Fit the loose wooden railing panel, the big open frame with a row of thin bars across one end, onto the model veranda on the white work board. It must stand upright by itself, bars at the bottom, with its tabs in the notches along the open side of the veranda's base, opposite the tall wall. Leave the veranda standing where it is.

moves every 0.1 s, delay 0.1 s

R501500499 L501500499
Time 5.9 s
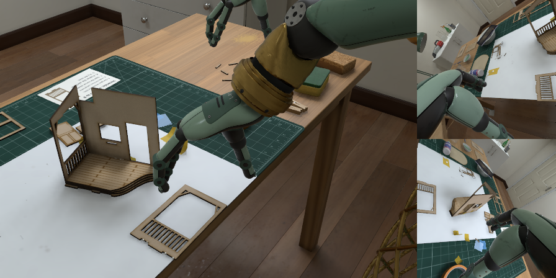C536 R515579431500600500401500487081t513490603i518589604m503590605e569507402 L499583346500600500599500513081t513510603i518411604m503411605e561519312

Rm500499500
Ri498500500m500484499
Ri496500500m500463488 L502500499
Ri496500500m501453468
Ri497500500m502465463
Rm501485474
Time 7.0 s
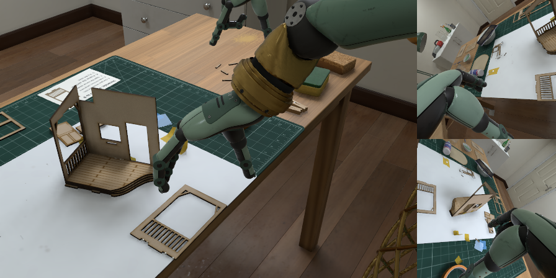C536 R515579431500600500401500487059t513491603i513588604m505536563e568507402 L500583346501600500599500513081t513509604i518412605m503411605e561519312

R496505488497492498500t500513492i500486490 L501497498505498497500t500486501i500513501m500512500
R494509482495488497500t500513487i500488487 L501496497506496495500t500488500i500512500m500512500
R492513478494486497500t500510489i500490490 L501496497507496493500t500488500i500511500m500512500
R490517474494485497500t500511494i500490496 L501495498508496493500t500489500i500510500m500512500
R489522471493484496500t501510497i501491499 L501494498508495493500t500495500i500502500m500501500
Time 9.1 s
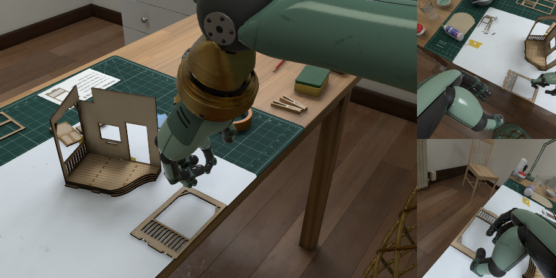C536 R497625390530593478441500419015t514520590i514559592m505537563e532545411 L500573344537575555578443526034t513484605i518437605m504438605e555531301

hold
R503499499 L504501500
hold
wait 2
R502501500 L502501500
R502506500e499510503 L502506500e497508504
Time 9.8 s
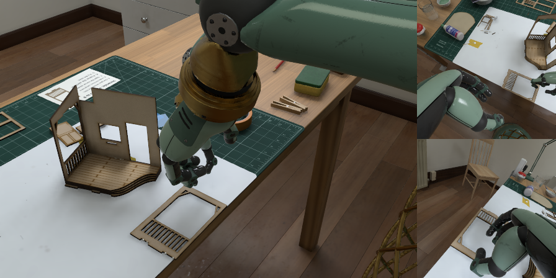C536 R498624390530593478441500419015t514520590i514559592m505537563e532545411 L501573344537575555578443526034t513484605i518437605m504438605e555531301

R502513500e499517503 L502513500e497516504
R502517500e499521500 L502517500e496521503
R501515500e499521499 L502517499e496520503
R501510500 L502511499e497514502
R502503499 Le496507503
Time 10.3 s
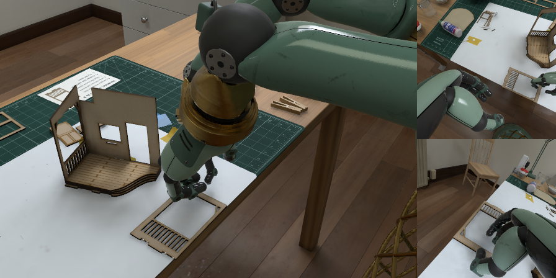C536 R498631390530593478441500419015t514520590i514559592m505537563e532552411 L501580344537575555578443526034t513484605i518437605m504438605e555537301

hold
hold
hold
hold
R501503501
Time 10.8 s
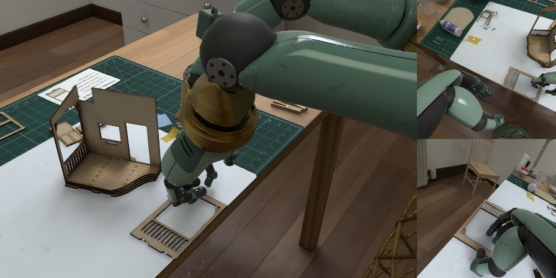C536 R498632390530593478441500419015t514520590i514559592m505537563e532553411 L501580344537575555578443526034t513484605i518437605m504438605e555538301

R502506501
R502507500
R502506500
R502505500
R501504500
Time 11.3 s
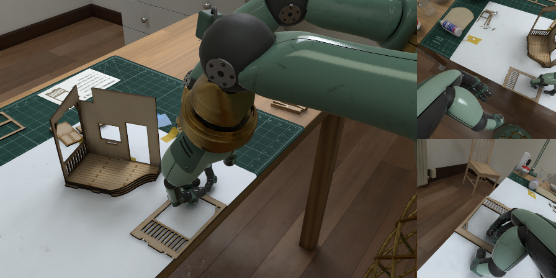C536 R498635391530593478441500419015t514520590i514559592m505537563e531555412 L501580344537575555578443526034t513484605i518437605m504438605e555538301

hold
hold
hold
Rt500505500i500495500
R502501500
hold
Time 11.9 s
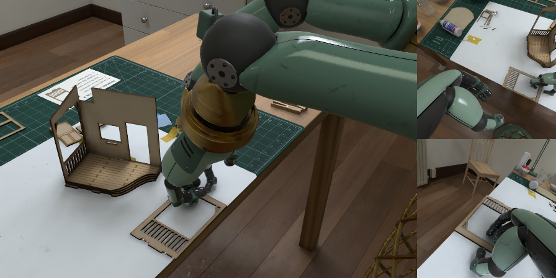C536 R497636391530593478441500419014t515521590i514557591m505537563e531556412 L501580344537575555578443526034t513484605i518437605m504438605e555538301

R502500500i501496500
Ri500496501
Rt499502500i500496500
Rt499503500i500495500
Rt500503500i501495500
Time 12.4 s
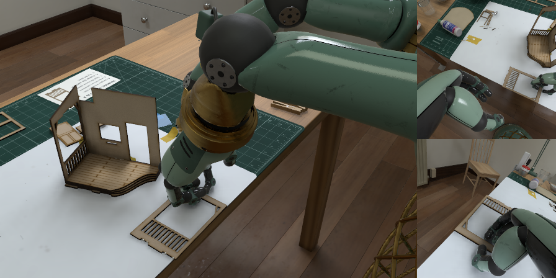C536 R497636391530593478441500419005t515526590i515551592m505537563e531556412 L501581344537575555578443526034t513484605i518437605m504438605e555538301

Ri500495500
Rt500498500i500499500
R502500500t500501499i500498498m500500499
Rt501503499i501497498m500500497
hold
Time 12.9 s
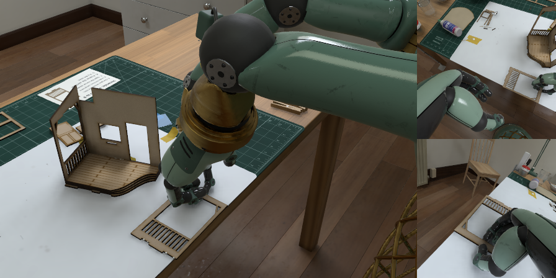C536 R498636391530593478441500419003t515527590i515547591m505537562e531555412 L501581344537575555578443526034t513484605i518437605m504438605e555538301

Rt501504499i501496499m500500497
Rt500503499i500497499m500500497
Rt500502499i500498499
Rm500500498
R502498500 L502500500501500499500
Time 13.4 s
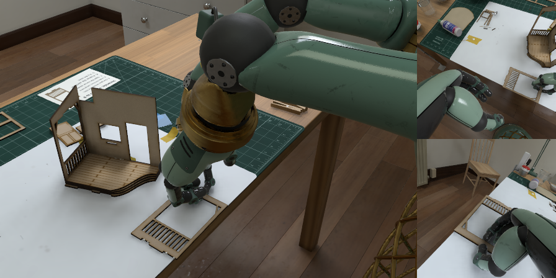C536 R498636391530593478441500419002t515527590i516547592m505537558e531555412 L501580344537575555578443526034t513484605i518437605m504438605e555538301

R502493500 L503500501502499498500
R502485500500499500500 L504501502503498498500
R504477499 L505501503504498497500
R507467499500498500500 L507501503506497495500
R510457499501496501500 L509502504508496493500
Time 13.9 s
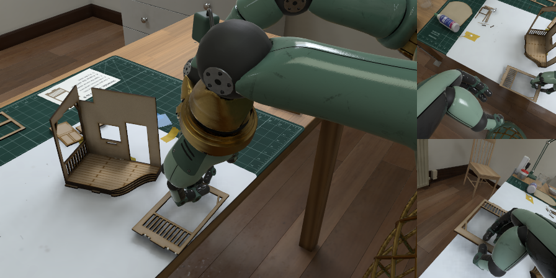C536 R498628391530593479442500418002t515527590i516547592m505537557e533550411 L502580345539570560574438525034t513484605i518437605m504438605e555539301

R513452498501494501500 L510503504508495492500
R515451499501493501500t500503499i500497499 L510503504509495491500
R517451501502491501500t500504499 L510503504510495491500
R519452502502488502500i501496498m500500499 L510503505510494491500
R520456504503486502500t500504498i501495497e519479499 L511503506510494490500e498514490
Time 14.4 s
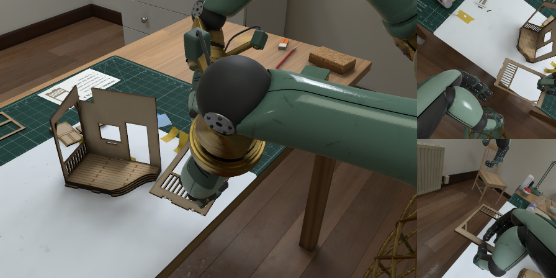C536 R506601391530594486453501411002t515528590i515548592m505537557e543532406 L506581348542552575561423519034t513484605i518437605m504438605e554542297

R520461507503484503500m500501498 L512503506511494490500e498518488
R519467509503483503500 L512503507511493490500e498517489
R517475511503482503500 L511503508510494490500e500515491
R514482512504482503500 L511503509510494491500e499515492
R511488512504483503500 L510503510510494491500e500516492
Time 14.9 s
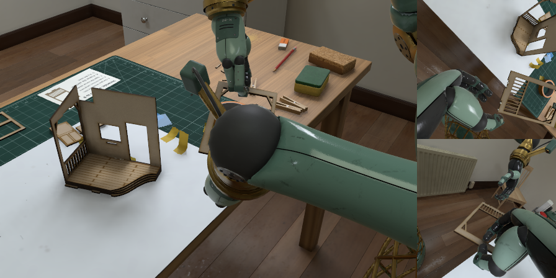C536 R515583396526597500482505402003t515527590i515547592m505538555e554522406 L512582352540527587543410509034t513484605i518437605m504438605e555549290

R511494512503483503500 L510502511510495491500e499519493
R511497513503483503500t500504499i501495498 L510502512510495491500
R510499511503484503500t500503499i500496498 L509502512509495491500
R508500508503487502500m500499501 L507502512508496493500e499513498
R507501506502491502500i501497498m500499502 L505501510506497495500e498515499
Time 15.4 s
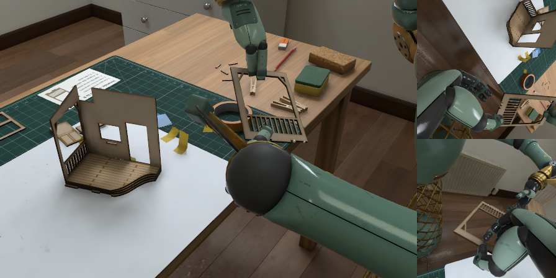C536 R520581402518598513512511401003t514527590i515547592m505538555e556520407 L516582359534505594526404495034t513484605i518437605m504438605e556557286

R505501503501494501500 L504500506504498497500e498510500
R503500501501497500500 L503501503502499498500e499502501
R502500501501499500500 L502501502e497501503
hold
hold
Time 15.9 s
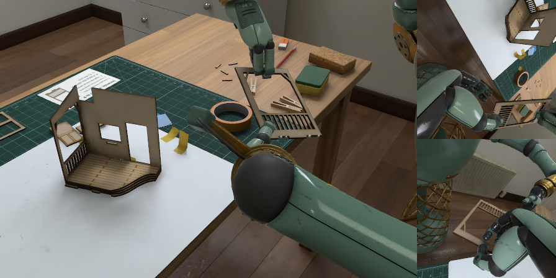C536 R521581404515597516520513403002t514527590i516547592m505537557e557520407 L517583361531498595522403491034t513484605i518437605m504438605e556561285

hold
hold
hold
L501499501
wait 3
L504506502504498501500t500498500i500501500
L506512504507496502500t500490498i500506499m500502499
L507514504508496502500t500496500i500503500m500503500
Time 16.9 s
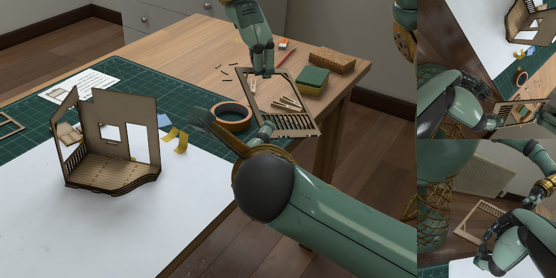C536 R521581404515597516520513403002t514527590i516547592m505537557e557520407 L517583362530496595523403489033t513483605i518438605m504438605e556562284

L507514505508497501500t500493499i500504500
Re497502500 L505508507505498500500t501484496i500510498m500506499e500516499
L504502508t500499500i500501500m500500501e497509503
L504499510t500506502m500501501
L504498513500500501500t499510502
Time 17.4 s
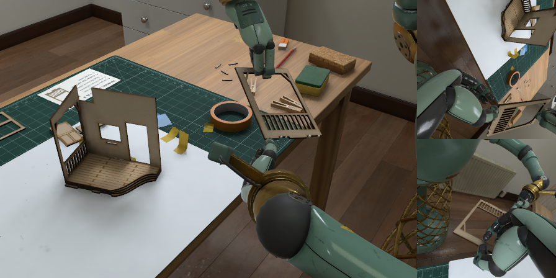C536 R521581403515597516520513403002t514527590i516547592m505537557e557520407 L519588365526486596525405479012t513469602i518447604m504443604e558569282

L504498513
L504498511
L504499507
hold
hold
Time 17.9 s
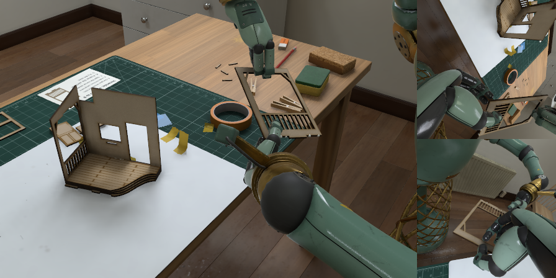C536 R521581404515597516520513403002t514527590i516547592m505537557e557520407 L521587371526486596526406479024t513479604i518443605m504442606e556568284

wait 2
Lt500496500i500503500m500505499
Lt500495500i500504500
Lt500495500i500504500m500505500
Lt500496500i500504500m500504500
Lt500496500i500504500m500504500
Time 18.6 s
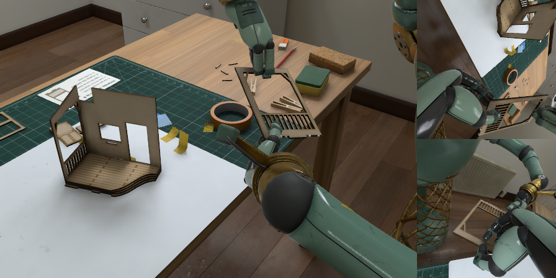C536 R521581404515597516520513403002t514527590i516547592m505537557e557520407 L521587371526486596526406479016t513475604i518446605m504447605e556568284

Rt501503499 Lt500496500i500504500m500505500
Lt500496500i500504500m500504500
Lt500496500i500504500m500505500
Lt500496500i500505500m500505500
Lt500496500i500505500m500505500
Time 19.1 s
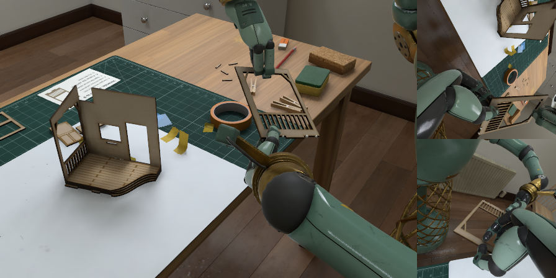C536 R521581404515597516520513403002t515527591i516547592m505537557e557520407 L521587371526486596526406479004t513469604i518452605m504453605e556568284

Li500505500m500501500
Lt500496499i500502499
Lt501492497i499503498m500502499
Lt501488496i499505497m500504498
Lt501490496
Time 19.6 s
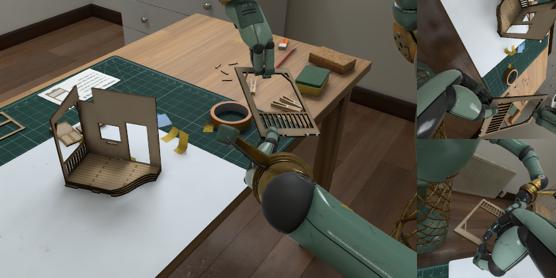C536 R521581404515597516520513403002t515527591i516547592m505537557e557520407 L521587370526486596526406479000t513467605i518455605m504455606e556568284

Lt501490496i500508497m500505497
hold
hold
Rt500502499i500498499
Rt500499500i500499500
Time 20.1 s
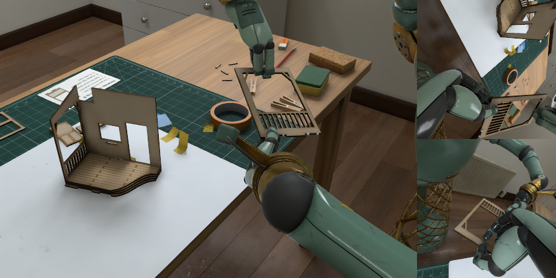C536 R521581404515597516520513403002t515527591i516547592m505537557e557520407 L521587371526486596526406479000t513467604i518456605m503456605e556568284

Rt500498500i500502500
Rt500497500i500503500
Rt500496500i500505500
Rt499491500i498512500m500500503
Rt499494500m500500504
Rm500500504
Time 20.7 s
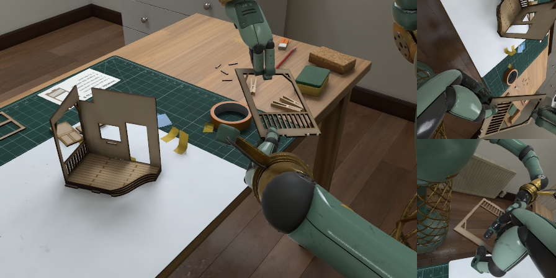C536 R521581404515597516520513403010t515522591i515553592m505537557e557520407 L521587371526486596526406479000t513467604i518456605m503456605e556568284

Rm500500503
hold
hold
hold
R499496499500500501500 L499500499500499501500
R496489496502501503500 L497500498500498504500
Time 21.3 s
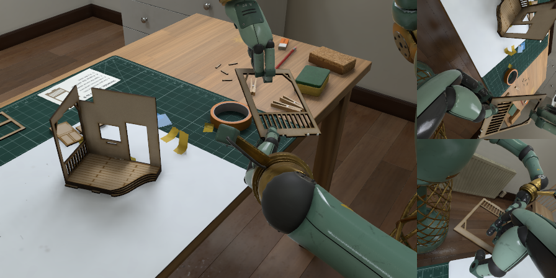C536 R521581404515598516520513403017t514519590i514560592m505536562e557520407 L521587371526486596526406479000t513467604i518456605m503457605e556568284

R492483494505504504500 L494501496501496508500
R488481492507507504500 L490503494501494510500
R487483492508511503500 L488504493501492512500
R488487493509514503500 L488503494501492512500
R489490496509515502500 L489502495501493512500
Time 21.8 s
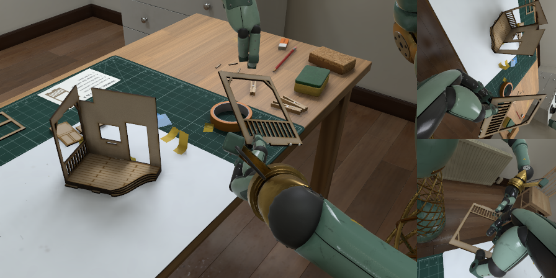C536 R514572400512596526506526404017t514519590i514560592m505536562e558520402 L515589368518488598544412482000t513467604i518456605m503457605e558569282

R489492498508516502500 L491502497501493512500
R489494500507516503500 L492501499500492511500
R490496501506516503500 L492501500500492511500
R490496502505517503500 L493501501501493511500
R490497504505517503500 L494501502501493511500
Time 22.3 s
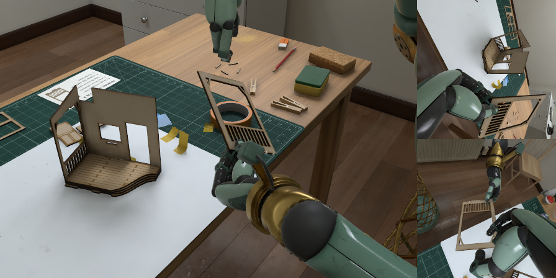C536 R508568400518592535476539411017t514519590i514560592m505536562e557522397 L509590366506490599564424488000t513467604i518456605m503457605e559570280

R489498505504517504500 L495500503500493511500
R489498505503517504500 L496499505500493511500
R489498505502517503500 L497499507501493511500t500489496
R489497506501517504500 L497498507501493512500
R488497507501517504500 L497498507501493512500
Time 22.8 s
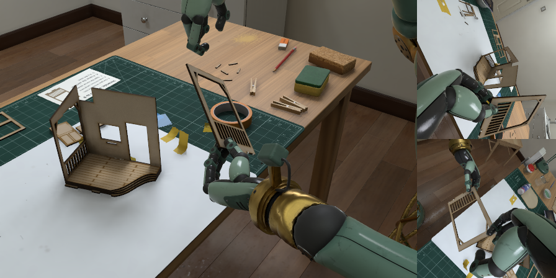C536 R501566402524591534446542427017t514519590i514560592m505536562e554525396 L505590368496488599580439496000t513467604i518456605m503457605e557562283

R488497506500517504500 L498498507501493512500
R489496505499517505500 L498498508501492512500e490500513
R489495505498517505500 L498498508501492512500e489504515
R489495505497517505500 L498498508501492512500e489504516
R490495505496517506500 L498498509501492513500e489508516
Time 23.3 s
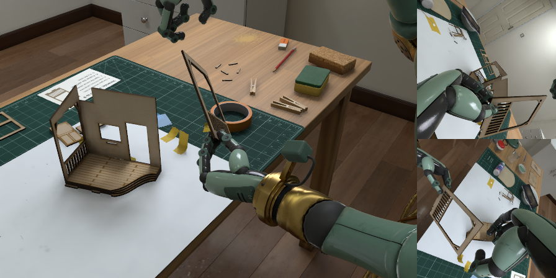C536 R494564404527593524422535448017t514519590i514560592m505536562e551526397 L503589372485484598591459507000t513467604i518456605m503457605e552558291

R491494505495516506500 L498498509501491514500e489512516
R492493504494516506500 L498498509501491514500
R494493502494514506500 L498499508501492513500
R496494501494511506500 L498499506501493513500
R498496500495509505500 L498499504501494511500
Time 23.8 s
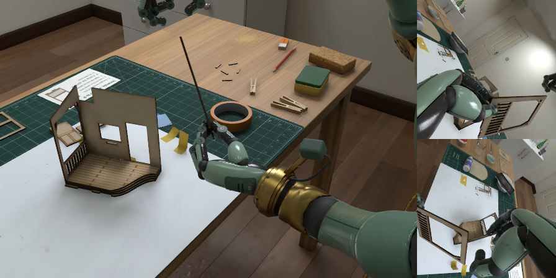C536 R488560406521598507407522470017t514518590i514560592m505536562e551526399 L500588376475477594596483522000t513467604i518456605m503457605e546563300

R500498499496506504500 L499499502501495507500
R502499499497503502500 L500499501501497504500
R502500499499501501500
L501500500
hold
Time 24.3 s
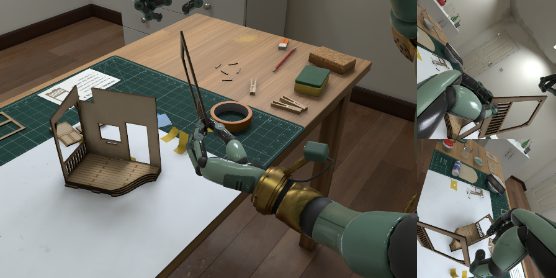C536 R487559405516599500404516477017t514518590i514560592m505536562e553525398 L499588377471473592596492528000t513467604i518456605m503457605e545567304

hold
hold
hold
R503501500 L501499499
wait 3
R503503500499501500500t500501500i500498499e499499503
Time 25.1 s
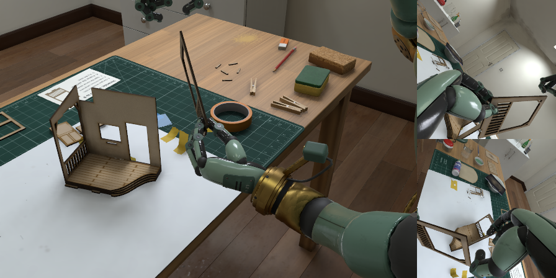C536 R488560405516599500404516477017t514518590i514560592m505536562e553525397 L499587377471473592596492527000t513467604i518456605m503457605e545567304

R504508501498501501500t500503499i500496498m500500499
R505515499t500501500i500499500m500500501
R506522496t500503499i500498499m500500499e503501494
R506521495t500502501i500499501m500500501e503500498
R505515496t500501500i500499500
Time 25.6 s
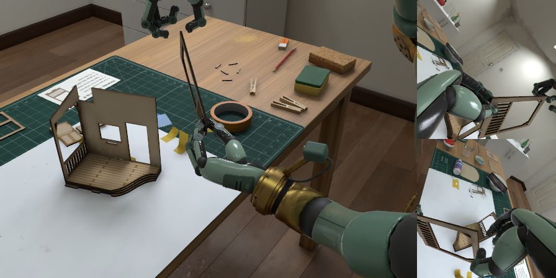C536 R489567405515599498404515477014t514521590i514558591m505536562e556523396 L499588377471473592596492527000t513467604i518456605m503457605e545567304

R504507498t500502499i500496499m500500498
Rt500500499i500499500m500501500
Rt500502499i500497499m500500499
Rt501500501i500501501m500500502
Rt500503501i500497501m500500501
Rt500504501i500496501
Rt500504500i500495500
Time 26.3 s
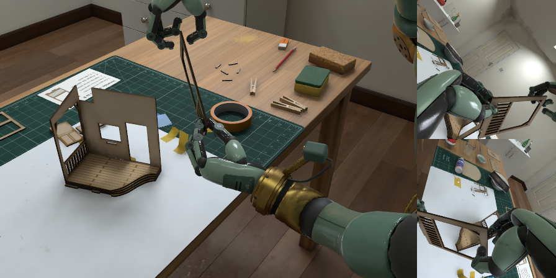C536 R490570404516599498404515477009t514524590i515554592m505537562e557523395 L499588377471473592596492527000t513467604i518456605m503457605e545567304

Ri501495500
Rt501502500i501495500
Rt500502500i500495500
Rt500497500i500495500
Rt500498500
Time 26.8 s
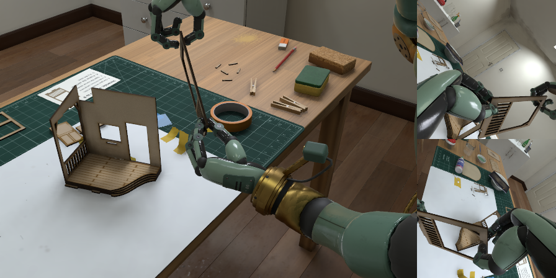C536 R490570404516599498404515477001t515528590i515547592m505537562e557523395 L499588377471473592596492527000t513467604i518456605m503457605e545567304

Rt500502499i500498498m500500499
Rt500503500i500497499m500500501
Rt500505500
Rt500505500m500500501
Rt500501500i500499500
